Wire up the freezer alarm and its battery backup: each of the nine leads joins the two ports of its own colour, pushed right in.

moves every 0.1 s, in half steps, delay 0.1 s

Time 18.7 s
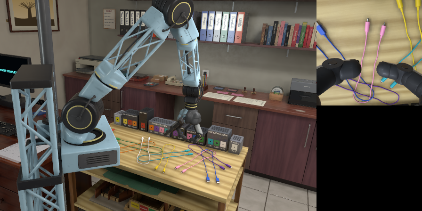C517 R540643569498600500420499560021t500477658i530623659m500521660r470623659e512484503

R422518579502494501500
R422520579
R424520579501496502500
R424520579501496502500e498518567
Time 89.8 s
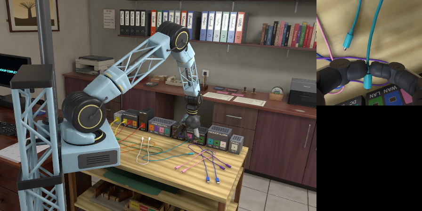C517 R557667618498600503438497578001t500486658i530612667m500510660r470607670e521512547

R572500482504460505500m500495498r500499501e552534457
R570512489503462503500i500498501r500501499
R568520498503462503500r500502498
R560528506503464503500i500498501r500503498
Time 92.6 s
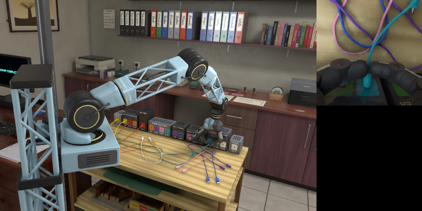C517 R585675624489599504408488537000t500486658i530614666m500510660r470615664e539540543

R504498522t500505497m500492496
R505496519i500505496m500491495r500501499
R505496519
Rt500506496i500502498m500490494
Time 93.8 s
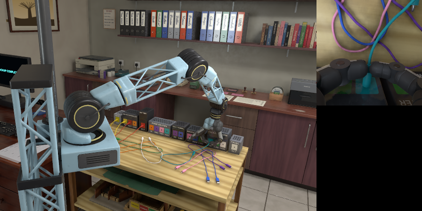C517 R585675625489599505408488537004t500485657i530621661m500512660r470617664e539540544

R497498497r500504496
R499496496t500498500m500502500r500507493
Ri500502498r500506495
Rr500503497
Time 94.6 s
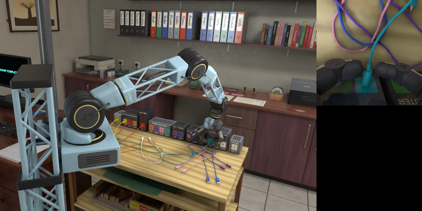C517 R585674625489599504408488537015t500480658i530623659m500518660r470626656e538540543

R496474495t500498500m500502500
R495460489
R491458484500508500500m500502500
R486462479500520500500
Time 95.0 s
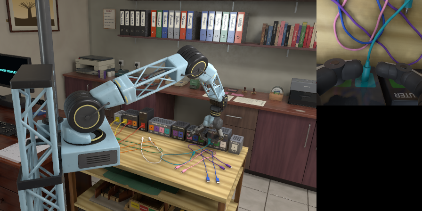C517 R585669624489599504408489537017t500479658i530623659m500519660r470625657e538535542

R483470478500530500500t500499500
R481476476498538501500
R478482473498546501500
R475484470500554500500
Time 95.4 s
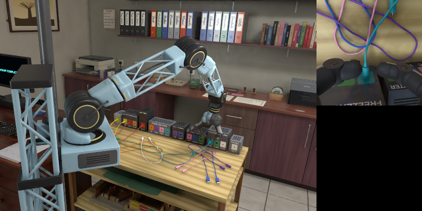C517 R581663619491599506417489554019t500478658i530623659m500520660r470625657e534525539

R472484466500558500500
R470488467500558500500
R470492467500558500500
R470494465500558500500
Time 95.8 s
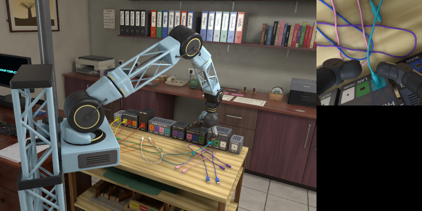C517 R575660612495599509449489586020t500477658i530623659m500520660r470625657e526511537

R470496465500558500500
R470498465498560501500
R468498467498560501500
R468498467500558500500
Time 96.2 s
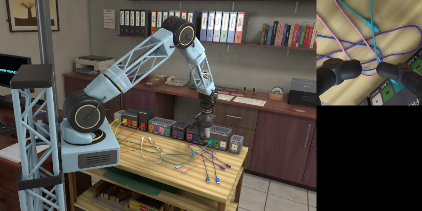C517 R569659605499599510490490599020t500477658i530623659m500520660r470625657e518503539

R468498465500558500500
R470500465501558502500
R468500467499558502500
R468500467498558501500
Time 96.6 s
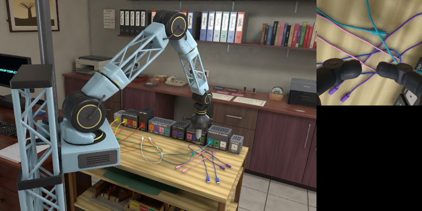C517 R563659599503599511527489596020t500477658i530623659m500520660r470625657e512498542

R468500467498558501500
R468500465500560500500
R470500465500560500500
R468500467498558501500
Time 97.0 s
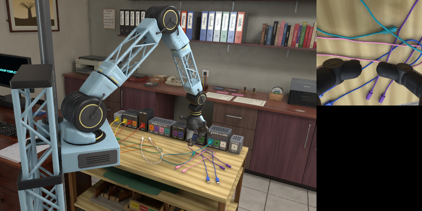C517 R556659591507599508569490572020t500477658i530623659m500520660r470625657e501492547

R468500467498558501500
R470502467498558501500
R470502467498558501500
R470504467498558501500
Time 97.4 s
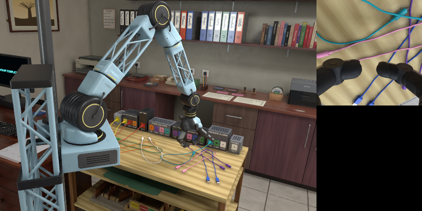C517 R550659583509600504592490537020t500477658i530623659m500520660r470625657e493490553

R470506467500558500500
R470508467501558502500
R470512467501560502500
R471514471498558501500
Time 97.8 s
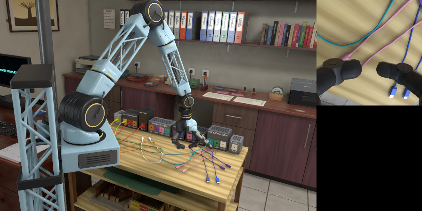C517 R544661577509600500599491495020t500477658i530623659m500520660r470625657e487489557

R471518471498558501500
R474520472500558500500e478516533
R478524473501554502500
R482526480500548500500
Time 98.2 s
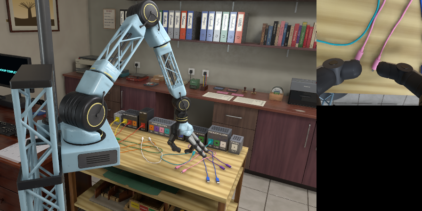C517 R539664571508600497591491459020t500477658i530623659m500520660r470625657e483491562

R488526485498540501500
R489524489500532500500
R494518491500520500500
hold
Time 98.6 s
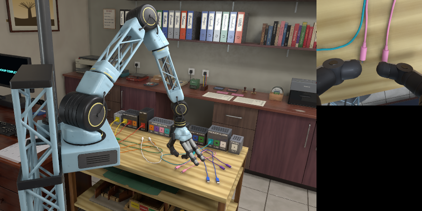C517 R536669568507600494574491434020t500477658i530623659m500520660r470625657e482495567

R499502498
R500500500500500500500
hold
R501504502501494502500t500501500i500502498m500499500
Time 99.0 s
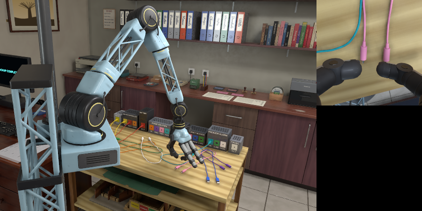C517 R535670567506600494571491431020t500477658i530623659m500520660r470625657e483496567

R504514505501484502500t500503499i500500499m500495498r500498501
R506524509502474501500t500501500i500502498m500499500r500499500
R507530511503468503500t500503499i500501499m500495498r500499501
R505530511503468503500t500500501i500503497m500501501r500503497
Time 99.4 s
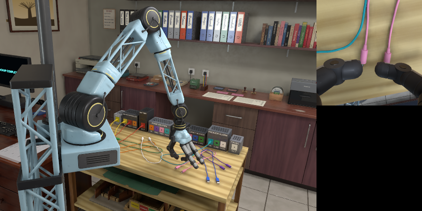C517 R536673568506600495578492438016t500479657i530620661m500518659r470621661e487497566

R507528511503470503500i500505496r500504497
R505530509503476503500r500505496
R504536505
R503536503500496500500i500504496r500502498
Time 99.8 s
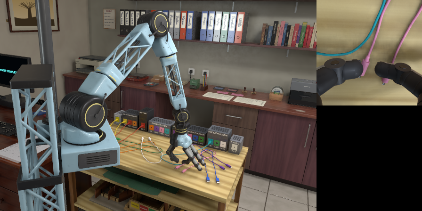C517 R537680570504600498590496457016t500479658i530622659m500518660r470623658e498502563

R501528504
R501516502r500502498
R500506500i500504496
hold
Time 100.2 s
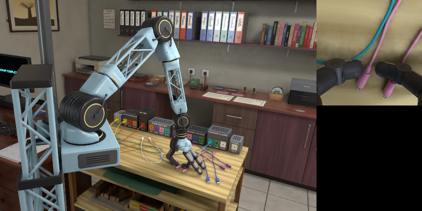C517 R537685571504600498591495458016t500480657i530622660m500518660r470622659e500505565

R501504498500500500500
R501504498
hold
Rt500503501i500503497m500497500r500502498
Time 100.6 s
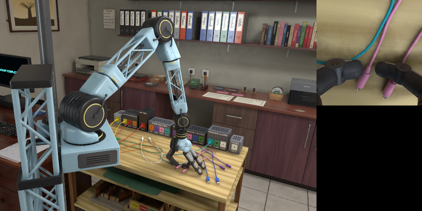C517 R537685571504600498591496458016t500480657i530622660m500518660r470623659e500505564

Rt500504501m500495500
hold
Rt500504501m500495500
Rm500495500
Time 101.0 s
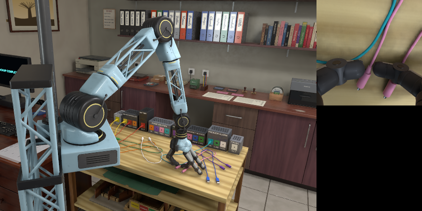C517 R537685571503600498591496458008t500482657i530621660m500514660r470622660e500505564

Rt500503501m500495500
Rt500504501m500501500
Rt500501500i500503497m500498499
Rt500502499i500501499m500495497r500501499
